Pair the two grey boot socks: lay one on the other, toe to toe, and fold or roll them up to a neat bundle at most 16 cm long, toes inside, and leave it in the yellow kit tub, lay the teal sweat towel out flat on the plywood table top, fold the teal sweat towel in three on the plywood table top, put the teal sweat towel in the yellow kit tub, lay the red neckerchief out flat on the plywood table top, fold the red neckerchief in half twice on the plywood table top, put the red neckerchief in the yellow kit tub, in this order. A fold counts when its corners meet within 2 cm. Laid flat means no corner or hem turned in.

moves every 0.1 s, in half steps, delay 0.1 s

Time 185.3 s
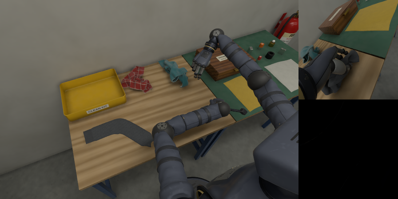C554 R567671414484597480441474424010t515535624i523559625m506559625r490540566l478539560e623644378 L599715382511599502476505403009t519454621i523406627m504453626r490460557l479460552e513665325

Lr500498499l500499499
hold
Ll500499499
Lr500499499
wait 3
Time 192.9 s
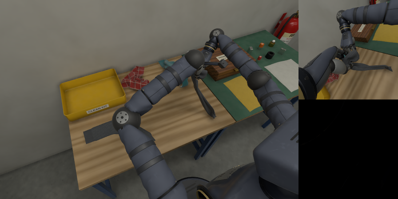C554 R567671414484597480441474424010t515535624i523559625m506559625r490540566l478539560e622644378 L554647389511599502476505403011t522455622i523404627m507453626r489457556l478458551e480624318

Lt495490496i500503501m498510494r500499500
hold
hold
hold
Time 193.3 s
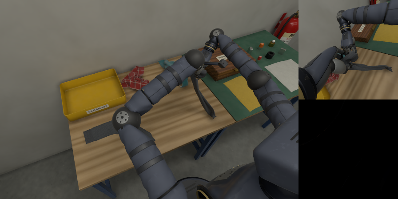C554 R567671414484597480441474424010t515535624i523559625m506559625r490540566l478539560e622644378 L554647389511599502476505403007t521452621i523407628m505453626r490457556l478458551e480624318

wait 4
R500510498 L497498503
R505526497 L496498507t496493497
R510546494498498501500 L497498514t496494497m500509495
R514564493498496501500 L496500517i500499500
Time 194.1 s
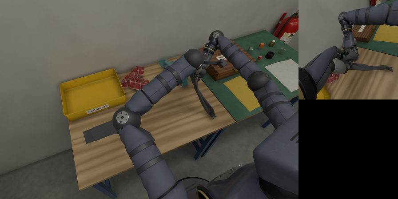C554 R568677413484596479441474424010t515535624i523559625m506559625r490540566l478539560e624647378 L553647391511599502476505403008t522452621i523407628m507453626r490457556l478458551e481624319

R516574494498494501500 L495502521
R516576494498494501500 L492502523m497509494
R515576491498494501500e506530491 L492500523t493494498
R512574486497496503500e510530492 L493500521
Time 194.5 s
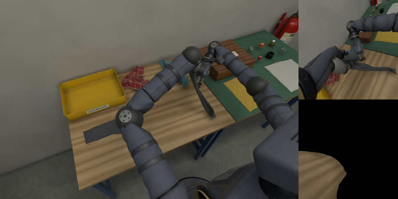C554 R571693412484596476445471422010t515535624i523559625m506559625r490540566l478539560e625655376 L552648396511599502476505403008t523453621i523406628m507453626r490457556l478458551e483625320

R503562478495498505500 L496498516
R493550469490498508500 L496498509
R483536461485498511500 L497496503
R475526452482498512500 L496496501
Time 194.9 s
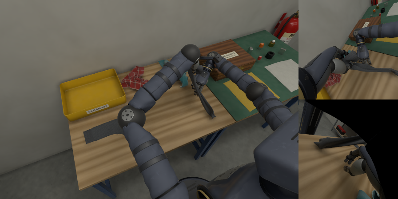C554 R571704405479593469448463423010t515535624i523559625m506559625r490540566l478539560e627663374 L552648398511599502476505403008t523452621i523406628m507452626r490457556l478458551e484625321

R472520449480500513500
R474516448477500517500
R472514447475500518500 L498496501
R470510449475500518500 L499496504
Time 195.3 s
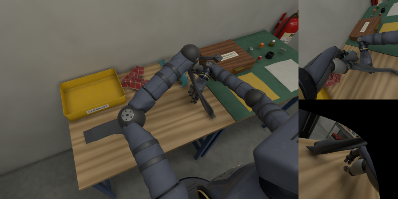C554 R564708394469584455453445431010t515535624i523559625m506559625r490540566l478539560e628671370 L552648399511599502476505403008t523452621i523406628m507453626r490457556l478458551e484625321

R468508448475500516500 L500498506
R468506448476500514500 L500500506
R465504450478500515500e499532481 L502502509
R467502450480500515500 L501504513
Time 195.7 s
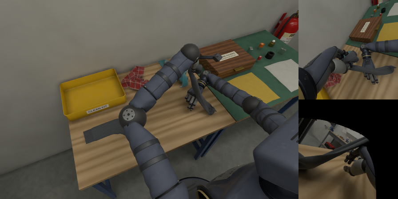C554 R557709382460570441461429442010t515535624i523559625m506559625r490540566l478539560e628679366 L552648400511599502476505403008t523452621i523406628m507453626r490457556l478458551e485625321

R474502456482500512500 L498510514499502498500
R483500463485500509500 L493520513498502493500
R495498472490500506500 L484534514497504489500
R507498481 L478546515496504484500
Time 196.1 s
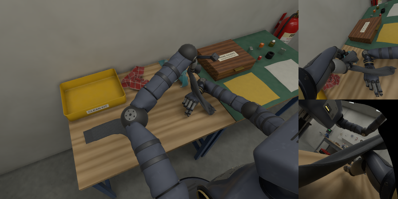C554 R553708374456561434466421450010t515535624i523559625m506559625r490540566l478539560e629685362 L551653403516599500475504403008t523452621i523406628m507453625r490457556l478458551e485630322

R514498487 L475554516494504482500
R518498488 L475558516494506482500e484546492
R518498488 L478558515494506484500
R517496490 L481558512494506484500
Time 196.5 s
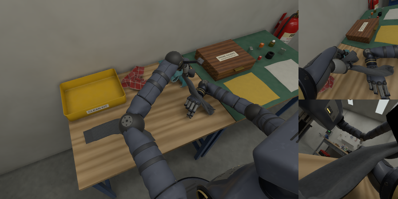C554 R557708372456560434466420450010t515535624i523559625m506559625r490540566l478539560e634686361 L546665407528596495472503404008t523453622i523406628m507453625r490457556l478458551e482639321

R515496489 L488560507494506484500
R515494489 L493562502494504484500
R515492489 L500562498496504484500t494499499i500497499m499506497
R515492489 L505564495495504486500t493503501i500495499m499504499
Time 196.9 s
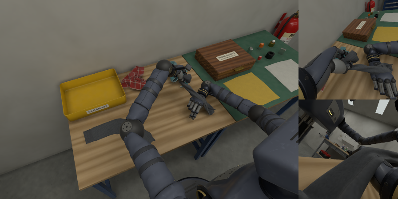C554 R560707369456560434466420450010t515535624i523559625m506559625r490540566l478539560e638687360 L545678407539592490468503405008t523453622i523406628m506454625r490457556l478458551e482650319

R515494489 L508564494497504487500l501500501
R515494489 L510562492497504489500m500503498r500501501
R513492491 L513558491496502491500e504532493
R513490491 L518552488498502493500l500501501
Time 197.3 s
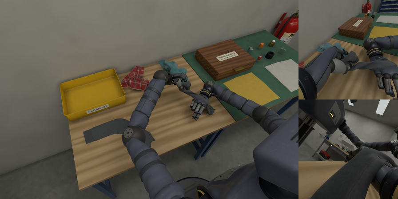C554 R563705367456560434466420450010t515535624i523559625m506559625r490540566l478539560e643687358 L547691406546588486466503406012t522455622i523402627m506455625r490457557l478458551e483659318

R513488491 L523546483499500496500
R510488492 L528542478499500498500
R510488494 L530536479
R510488494 L527534482
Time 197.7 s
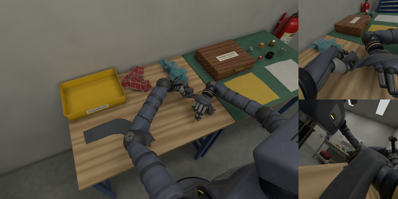C554 R565703366456560434466420450010t515535624i523559625m506559625r490540566l478539560e646687357 L553700402548586485466503406012t522455622i523402627m507455625r490458557l478459552e484665316

R507490496e516492500 L520526487
R505494497 L513518489
hold
R500496498 L500504498t493499500m499503498
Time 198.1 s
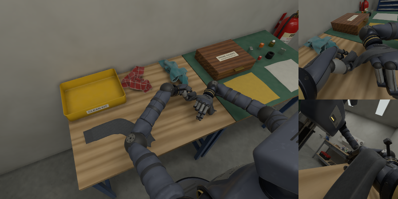C554 R566702365456560433466420451010t515535624i523559625m506559625r490540566l478539560e648686357 L556704400548586485466503406012t523455622i523402627m507454625r490458557l478459552e484668315

Lt494498499i500501500m499504497r500499499l501499499
Lt494496498i500502500m499505497
Lt494495498
Lt494494498i501500500m499506497
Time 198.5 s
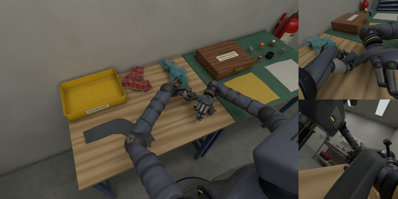C554 R566702365456560433466420451010t515535624i523559625m506559625r490540566l478539560e648686357 L556704400548586485466503406008t522454622i523408628m506454625r490457556l478458551e484668315

Lt494493497m499506496
Lr500500499
Li500498499
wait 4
R500494500 L502496499
R502488499 L503492497
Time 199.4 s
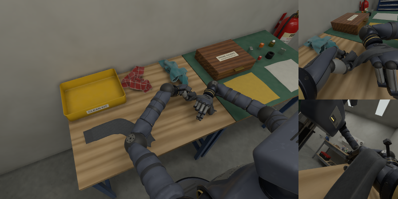C554 R566702365456560433466420451010t515535624i523559625m506559625r490540566l478539560e648686357 L556704400548586485466503406006t523453622i523410628m507454625r490457556l478458551e484668315

R502480499 L505486495t494496498i500494499m499506497
R505476497 L508482492t494494498i500495499
R505470497 L513478491t494493497i500497499m498507496
R505468497 L513478491m498507496
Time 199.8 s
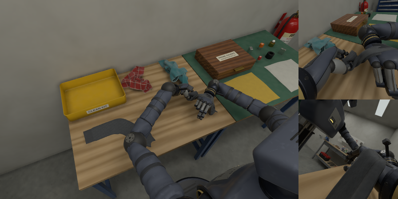C554 R567697364455559433467420451010t515535624i523559625m506559625r490540566l478539560e650685358 L558700398548586485466503406008t522453622i523406628m506455625r490457556l478458551e484666315

R505466497 L512476493
R505466497 L510476492t496495498
R505466495 L511476490
R505466497 L511478490
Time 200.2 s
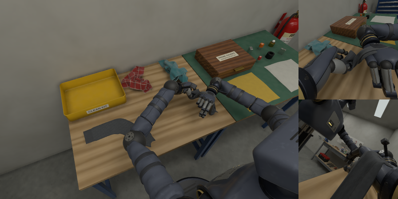C554 R568691363455558432467419452010t515535624i523559625m506559625r490540566l478539560e652684357 L561695397548586485466503406006t522452621i523406627m505455624r490457556l478458551e483664316

R505464497 L511478490
R505466497e515478508 L511478490
R505472497 L506484491
R504476499 L504490493
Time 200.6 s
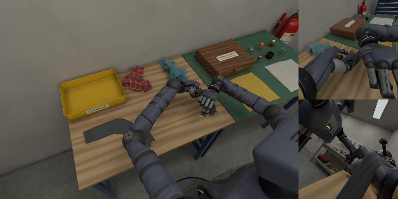C554 R569686363454557431468418453010t515535624i523559625m506559625r490540566l478539560e654682358 L563691395548586485466503406006t522452621i523406627m505455624r490457556l478458551e483662316

hold
R501488502
hold
hold
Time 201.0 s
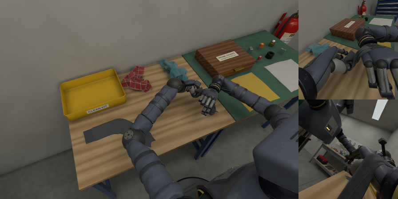C554 R569685363454556431469417454010t515535624i523559625m506559625r490540566l478539560e654682358 L563690395548586485466503406006t522452621i523406627m505455624r490457556l478458551e483662316

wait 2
R502486500 L499498498
R502482500 L499494498
R502472500 L499484498
R502464500 L499478498e495482503
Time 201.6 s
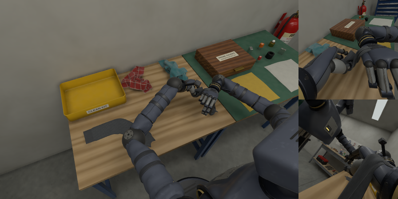C554 R569683363454555431469417454010t515535624i523559625m506559625r490540566l478539560e654682358 L563688395548586485466503406006t522452621i523406627m505455624r490457556l478458551e483661317

R502460500 L499472498
R502456500 L499472496
R501454502 L499470496
R501454502 L499470496
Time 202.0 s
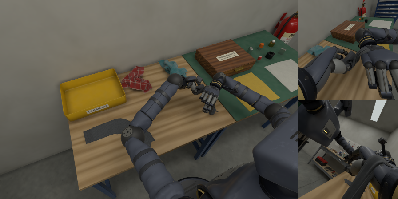C554 R569678363453553430470415456010t515535624i523559625m506559625r490540566l478539560e654681358 L564682395548586485466503406005t522451621i523406627m505456624r490457556l478458551e482657318

R502452500 L499472496
R504452501 L497474495
R503458503 L497482495
R503464503 L497490495
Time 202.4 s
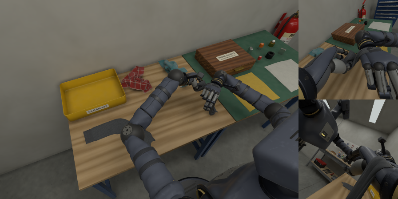C554 R569673362452551428471414458010t515535624i523559625m506559625r490540566l478539560e654680359 L564676395548586485466503406004t522450620i523406627m505456624r490457556l478458551e482654319

hold
hold
R505476503
hold
hold
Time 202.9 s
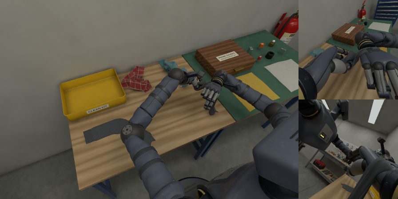C554 R569672362452550428472413459010t515535624i523559625m506559625r490540566l478539560e654680359 L564675395548586485466503406003t523449620i523406627m505456624r490457556l478458551e482653319

hold
R504474501 L497500495
R504468501 L497496495
R503462503 L497488495
R505456503e513452524 L497482495
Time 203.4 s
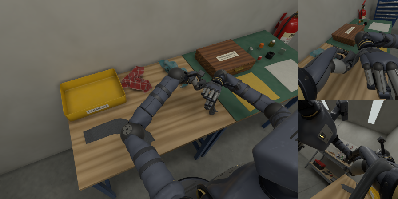C554 R568670362452550428472413459010t515535624i523559625m506559625r490540566l478539560e654680359 L564673395548586485466503406003t523449620i523406627m505456624r490457556l478458551e482652319

R505450503 L497480495t494498499
R506448501 L495480495
R504446501 L495478495
R505444503 L495478495
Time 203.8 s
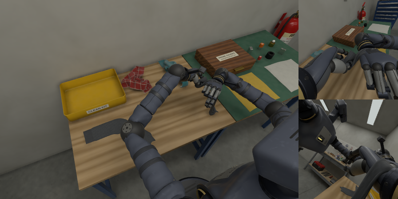C554 R568665362452548426472412461010t515535624i523559625m506559625r490540566l478539560e654678360 L564668396549586485466503406002t523448619i523406627m505457623r490457556l478458551e482650320

R505444503 L495480495
R505446503 L495484495
R507452504 L495488495
R508458502 L493494496
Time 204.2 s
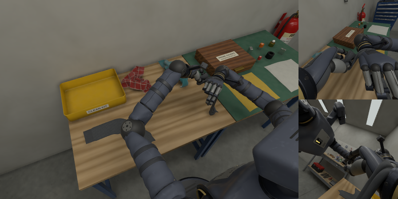C554 R568661362452547426473412462010t515535624i523559625m506559625r490540566l478539560e653678361 L564663395549586485466503406000t524445618i523406627m505458623r490457556l478458551e483647320

Re507460520
hold
hold
R507468504
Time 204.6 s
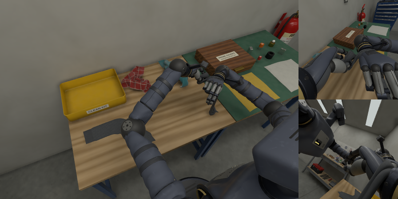C554 R568660362452546425474411463010t515535624i523559625m506559625r490540566l478539560e653679361 L564662396549586485466503406000t524445618i523406627m505458623r490457556l478458551e483647320

hold
R507468506 L493506496 B499500500
R504468509 L490506499 B497500500
R503468511 L489504503 B495500500
R503468513 L488504505 B494500500
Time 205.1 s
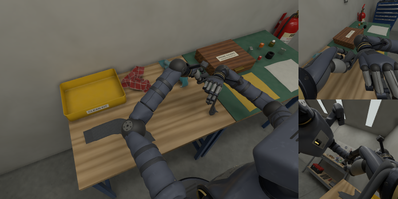C554 R568660362452546425474411463010t515535624i523559625m506559625r490540566l478539560e652679360 L564662396549586485466503406000t524445618i523406627m505458623r490457556l478458551e484647320

R502468517 L485506509 B492500500
R498468522 L484506513 B490500500
R498468524 L484506514 B489500500
R497468526 L483506516 B488500500
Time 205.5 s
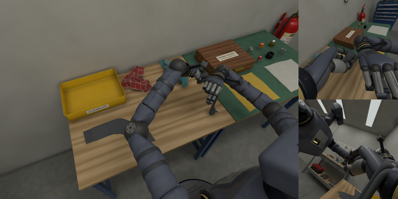C554 R568660362452546425474411462010t515535624i523559625m506559625r490540566l478539560e650678358 L564662396549586485466503406000t524445618i523406627m505458623r490457556l478458551e488646317

R495468528 L481506520e509492506 B486500500
R495468530 L480506522 B485500500
R494468532 L480504524 B484500500
R494466533 L480504524 B484500500
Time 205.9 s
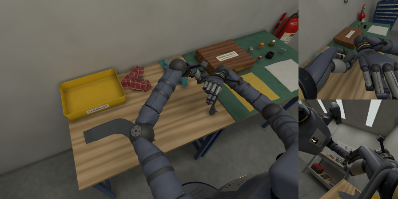C554 R568660362452546425474411462010t515535624i523559625m506559625r490540566l478539560e647677355 L564662396549586485466503406000t524445618i523406627m505458622r490457556l478458551e493644313

R494466533 L480506524 B484500500
R494468533 L479506526 B484500500
R492468533e487432534 L477504525 B483500500
R494466532e490432532 L480504524 B484500500
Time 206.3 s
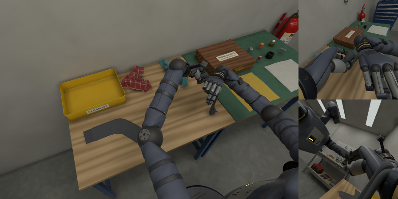C554 R568660362452546425474411462010t515535624i523559625m506559625r490540566l478539560e644674351 L564662396549586485466503406000t524445618i523406627m505458622r490457556l478458551e501643309

R495466530 L480504522 B485500500
R495466530 L480506522501500502500 B485500500
R495466530 L481506520 B486500501
R496466526 L482504516 B488500501
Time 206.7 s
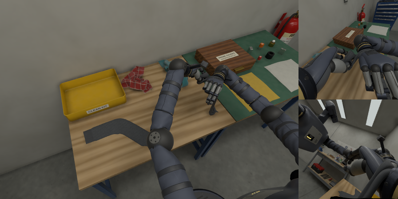C554 R568661362453546425473411462010t515535624i523559625m506559625r490540566l478539560e641671348 L564663396548586485465503406000t524445618i523406627m505458622r490457556l478458551e510640305

R498464522 L482502514 B489500500
R499466520 L484504513 B490500500
R500466516 L485506509 B492500500
R500464515 L488504505 B494500500
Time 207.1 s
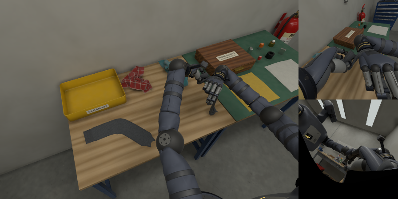C554 R568660362453546425474411462010t515535624i523559625m506559625r490540566l478539560e638669345 L564662395548586485466503406000t524445618i523406627m505458622r490457556l478458551e518637303

R503466511 L487504503 B496500500
R504466507
hold
hold
